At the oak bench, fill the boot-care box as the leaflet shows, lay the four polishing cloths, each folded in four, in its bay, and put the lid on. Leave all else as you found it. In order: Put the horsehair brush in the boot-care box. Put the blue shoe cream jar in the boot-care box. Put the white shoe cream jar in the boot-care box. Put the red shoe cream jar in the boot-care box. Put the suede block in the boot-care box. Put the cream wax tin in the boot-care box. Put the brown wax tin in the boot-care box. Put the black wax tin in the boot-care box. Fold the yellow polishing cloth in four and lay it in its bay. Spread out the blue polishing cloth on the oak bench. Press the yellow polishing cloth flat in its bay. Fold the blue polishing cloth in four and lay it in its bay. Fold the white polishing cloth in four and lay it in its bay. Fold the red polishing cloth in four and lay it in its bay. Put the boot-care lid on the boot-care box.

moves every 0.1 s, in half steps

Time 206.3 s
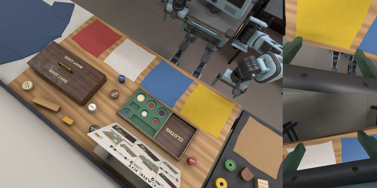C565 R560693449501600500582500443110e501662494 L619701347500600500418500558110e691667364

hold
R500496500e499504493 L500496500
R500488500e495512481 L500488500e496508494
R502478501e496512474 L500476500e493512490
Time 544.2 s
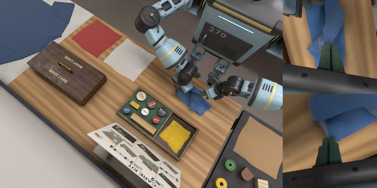C565 R568733359500600500553500415002e517648407 L599719350474594524587513547002e679644306

R496452500502530501500 L518474479494484489500
R496452500502532501500 L516472479494484489500
R497450497500532500500 L514470478494484489500
R497452497500530500500 L515468476496484489500
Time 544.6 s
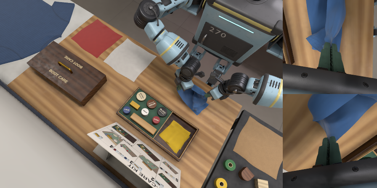C565 R568723359500600500531500405002e515642409 L602713345479596517582508557002e681637306

R496452494500530500500e499468506 L514464473496486489500
R496452494500530500500e499468506 L513462471496486489500
R497452492500532500500e500470504 L513462471496486489500
R497454492501532498500 L512464473496486489500
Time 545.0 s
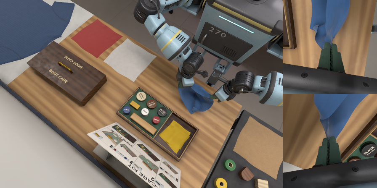C565 R567713358500600500511500401002e515635410 L605706339485598512576504565002e684632307

R496450489500530500500 L508460471495486491500
R496452489500530500500 L509462469495486491500e506470507
R496456489502530501500 L509464469495486491500e503470508
R495456487502532501500 L505466469495488491500
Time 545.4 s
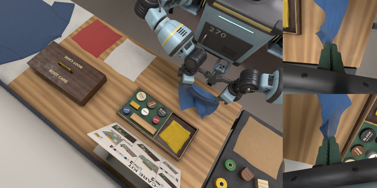C565 R566701355500600501485501401002e516630411 L607696332491599506568502573002e685626308

R496456485500532500500 L503468469497490492500
R494460484500530500500 L501472468497492492500
R490460483499530502500 L497472468495492491500
R491462481499530502500 L494474469494492493500
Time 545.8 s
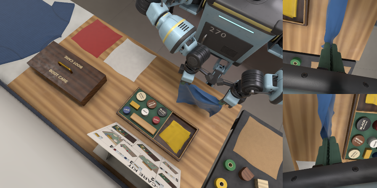C565 R565692352500600500462500408002e517625411 L607690325497600503563500578002e684622309

R490466478500530500500 L495478467496492494500
R488476477500526500500 L491486466496494494500
R484484471500522500500 L486492461497496497500e483490504
R479498467500518500500 L481502459499498497500e480502500
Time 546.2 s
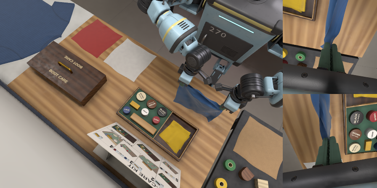C565 R562687347500600500446500416002e519623410 L605687318500600501560500580002e681620310

R478510466500512500500 L476510459e477508499
R480514471500506500500 L479516467
R485508478499504502500 L484510476
R491506490 L491506490
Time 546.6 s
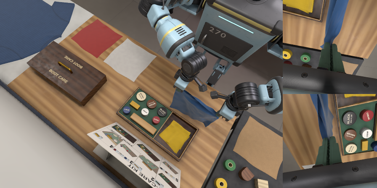C565 R558689341500600500441500420002e520625408 L600690310500600501560499580002e677622310

hold
L500500500
hold
hold
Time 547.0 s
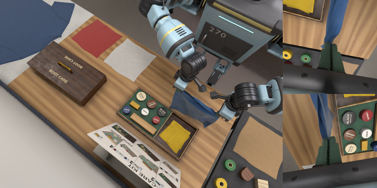C565 R557689341500600500441500419002e520625407 L600690310500600500560499580002e676622310

hold
hold
hold
hold
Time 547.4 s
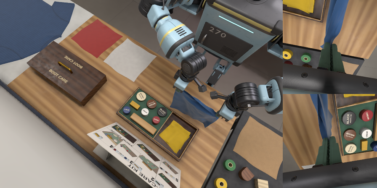C565 R557689341500600500441500419002e520625407 L600690310500600500560500580002e676622310

hold
hold
hold
hold
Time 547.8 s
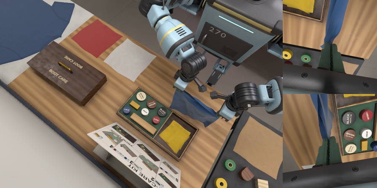C565 R557689341500600500441500419002e520625407 L600690310500600500560500580002e676622310

hold
hold
hold
hold
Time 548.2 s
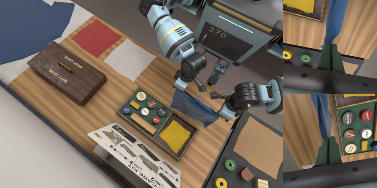C565 R557689341500600500441500419002e520625407 L600690310500600500560499580002e676622310

hold
hold
hold
hold
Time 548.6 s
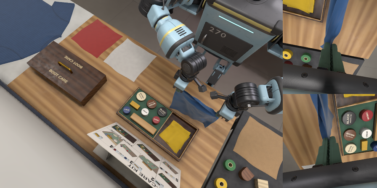C565 R557689341500600500441500419002e520625407 L600690310500600500560499580002e676622310

hold
hold
hold
R504508506e499498502 L504510506
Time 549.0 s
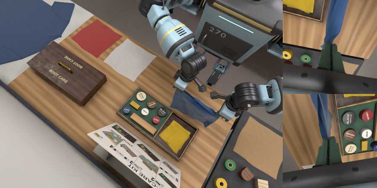C565 R558690341500600500441500419002e520625407 L600690311500600500560500580002e676622310

R510518513e496502505 L510518513
R515524522e492504508 L515524520
R517524527e492502508 L518524528
R519522532e492502509 L521522531
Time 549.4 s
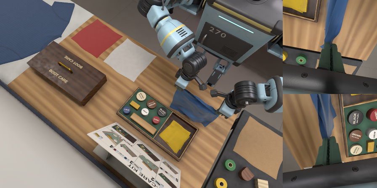C565 R561695346499600500441500420002e519625409 L603695316500600500560499580002e678624309

R522518534501500498500e491500511 L523518532
R524516535 L522518534
R524520535 L522522534
R522518534 L521518533
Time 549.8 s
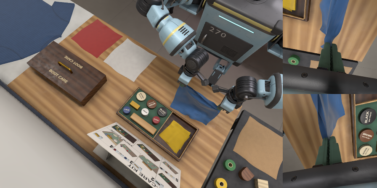C565 R566699353500600500441500420002e518626410 L608699323500600500560500580002e682625309

R522520534 L522520534
R522522534 L521522533
R521524531498500499500 L519524530499500502500
R520526529497500501500 L520526529497500501500e507502499
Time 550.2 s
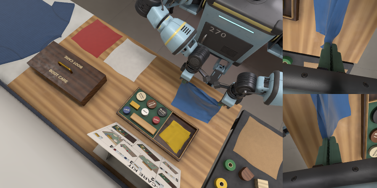C565 R571704360500600500441500420002e517627411 L613704330500600500560500580002e684626308

R520526529497500503500 L520528529497500503500e504502500
R518526530497500503500 L518526528497500503500
R518526528497500501500e504502495 L518528528497500503500
R518530528497500501500 L518530528497500503500
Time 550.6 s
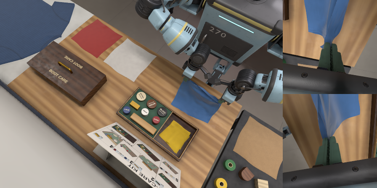C565 R574709366498600498441497420002e517628410 L617710335498600497560504580002e685627308

R519530526497500503500 L517530525497500503500
R519532526497500503500 L516532524497500501500
R516532524497500503500 L516534524497500501500
R516532524497500501500 L516534524497500503500
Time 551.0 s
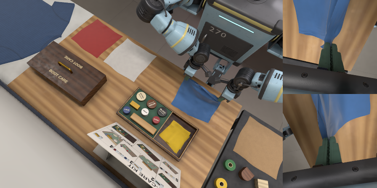C565 R579717372495600495441493420002e519631408 L621718341496600495560507580002e684631307

R516532522496500500500 L514534523497500503500
R515534522495500502500 L515534522497500503500
R515534522e512516483 L515534522497500503500
R515534522497500503500 L515536522495500502500
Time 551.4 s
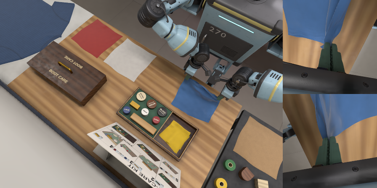C565 R582724376494600492441490420002e520635405 L624724346494600492559510580002e682636306

R515534522 L514536519495500502500e484524497
R515536522497500503500 L514536519497500503500e485526500
R514536519495500502500 L514538519497500503500
R514538519497500503500 L514538519497500503500
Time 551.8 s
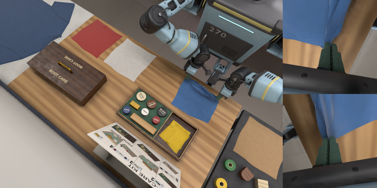C565 R585733381492599489441486421002e523641401 L628734351492599489559514579002e679643306

R514534519497500503500 L514534519497500503500
R511528516497500503500 L511528516497500503500
R508520512497500501500 L506520511497500503500
R504510506 L504510506
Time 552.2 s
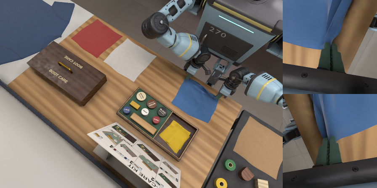C565 R587738384490599487441483421002e525648398 L629739353490599487559517579002e677650306

hold
R500500500
hold
R500500500500500500525 L500500500500500500525
hold
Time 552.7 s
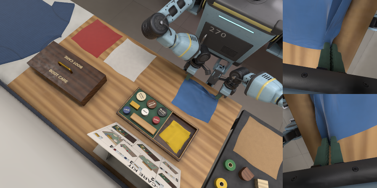C565 R587739384490599487441483421013e525648398 L630739354489599486559517579011e677650306

hold
hold
hold
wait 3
R501488503503500499503 L502488501503500497503
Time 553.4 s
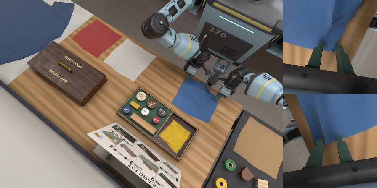C565 R587739384490599487441483421027e525648398 L630739354489599486559517579027e677650306

R501474503505500498506e497474503 L501476503504500495506
R500464500507500494500e492464509 L499464502507500494500
R500460496510500493504 L496458498510500493504
R495462482509500495500 L486460487509500495500
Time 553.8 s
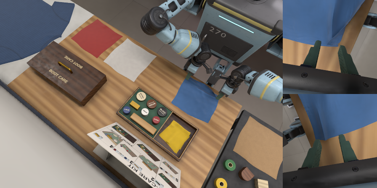C565 R587733384493599490441488420037e524641400 L630733354493599491559512580037e679644306

R489470469507500494503 L477470477507500494503
R484476462506500496500 L473476473507500494500e499466502
R483480460506500496503 L469478471506500496503
R485480459506500496500 L470478469506500496500
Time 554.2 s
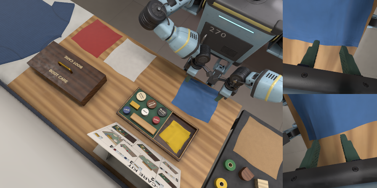C565 R584726376497600497441496420043e521637403 L624726348497600496560505580043e679637306

R486480461506500496500 L473480471506500496500
R488484468 L477482477505500498500
R490490478503500499500 L483488484503500497500
R494494489 L491494492
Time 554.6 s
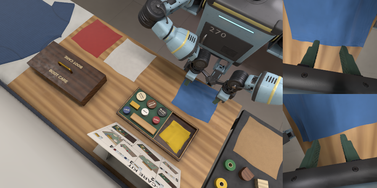C565 R582722369500600500441500420043e521636404 L619722343500600500560500580043e679634307

R499498497501500498503 L497498497500500500503
hold
hold
hold
hold
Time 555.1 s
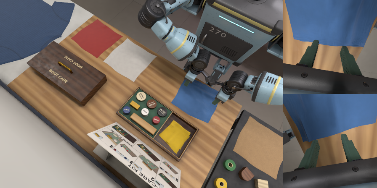C565 R582722369500600500441501420046e520636404 L618722343500600501560500580046e679634307

R500516496500498500500 L503516499500498500500
R499532493500496500500 L503534499500494500500
R500546491500494500500 L503548497500492500500
R500554489500492500500e514530484 L504554495500492500500e488528497
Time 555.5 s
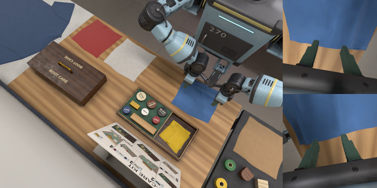C565 R581726368500600500442501418046e521640403 L619727343500600501557500582046e678639306

R499560487499490502500 L506558496500492500500
R499556487500490500500 L505556498500492500500
R500544491500494500500 L505546498498492499500
R501532494498496499500 L503532499
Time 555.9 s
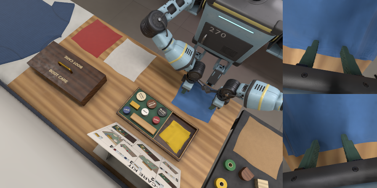C565 R581739365500600501448501415046e524647400 L620739342500600501552499585046e676646306

R501518498 L502518501500498500500
hold
R501500498500500500497
hold
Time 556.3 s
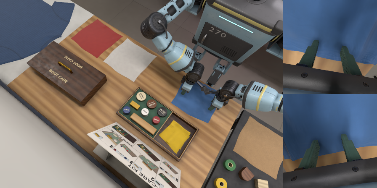C565 R581742365500600500449500414046e524649399 L620742342500600500551500586046e675647306

R500500500
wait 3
R500502500500500500503 L500502500
R500504500 L500504500
R500506500 L500506500
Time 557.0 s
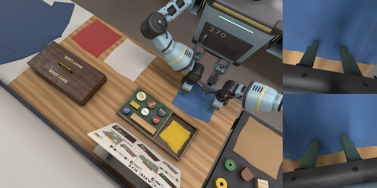C565 R581742365500600500449500414046e524649399 L620743342500600500551500586046e675647306

R500508500500500500497 L500506500500500500497
L500506500
R500506500502500501490
hold
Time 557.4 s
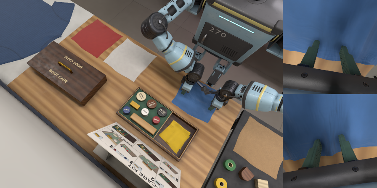C565 R581742365500600500449500414037e524649399 L620743342500600500551500586044e675648306

R500506500501500498510
hold
hold
hold
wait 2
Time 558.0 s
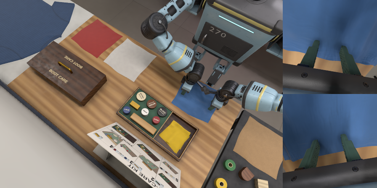C565 R581742365500600500449500414045e524649399 L620743342500600500551500586044e675648306

hold
R497506501500500500500
R497506501500500500494 L501504498500500500496
hold
R500506500
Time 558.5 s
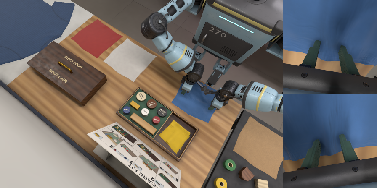C565 R581742365500600500449500414040e524649399 L620743342500600500551500586040e675648306

hold
R500506500500500500495 L501506498500500500495
hold
hold
hold
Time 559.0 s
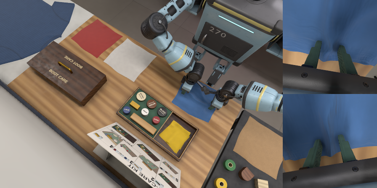C565 R581742365500600500449500414035e524649399 L620743342500600500551500586035e676648306

R500506500500500500495 L500506500500500500495
hold
hold
L501504498
R500506500500500500495 L501504498500500500495
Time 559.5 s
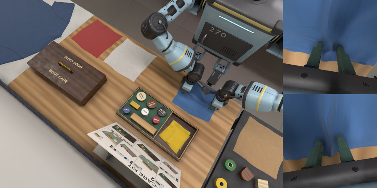C565 R581742365500600500449500414030e524649399 L620743342500600500551500586030e676648306

L500506500
hold
hold
R498506499500500500495 L500504500500500500495
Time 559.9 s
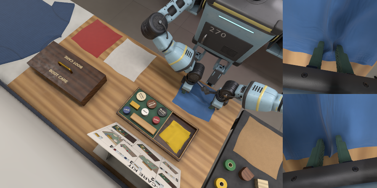C565 R581742365499600500449500414020e524649399 L620743342500600500551500586020e676648306

hold
L501506498
hold
R499506502500500500495 L501506498500500500494
hold
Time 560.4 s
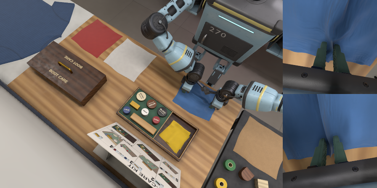C565 R581742365499600500449499414015e524649399 L620743342500600500551500586015e676648306

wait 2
R498508499500500500495 L500504500500498500496
hold
R498506499 L501506498
hold
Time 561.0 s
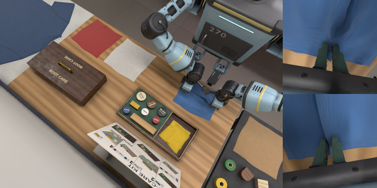C565 R581742365499600500449499414011e524649399 L620743342500600500551500586011e676648306

R500506500500500500495 L501506498500500500494
R499506502500500500495 L501506498500500500494
R499506502500500500495
hold
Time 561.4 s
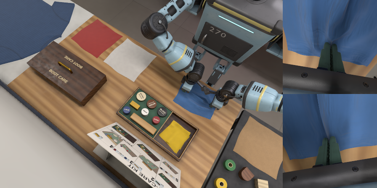C565 R581742365499600499449499414002e524649399 L620743342500600500551500586002e676648306

hold
L501504498
hold
L501506498
hold
hold
R498508499
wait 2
